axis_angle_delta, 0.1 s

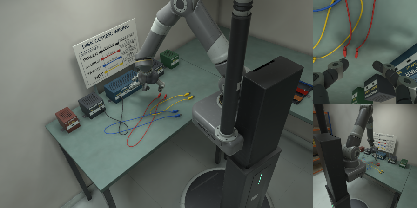R 560 140 105, 27 -23 -93, 75 65 5, 51, tips 0 -47 176, 30 124 157, 0 27 178, -30 125 157. Base. Camera -544 704 1082, 66 -35 -67, -53 -84 -9

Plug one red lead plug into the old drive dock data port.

position: -0.3 -1.4 -2.0; rotation: -0.63 -0.47 -0.62 8.1; gripper: 3.5; thumb: 0.0 1.2 0.0; middle: 0.0 -0.5 0.0; ring: 0.0 0.0 0.0
base: 0.0 0.0 0.0
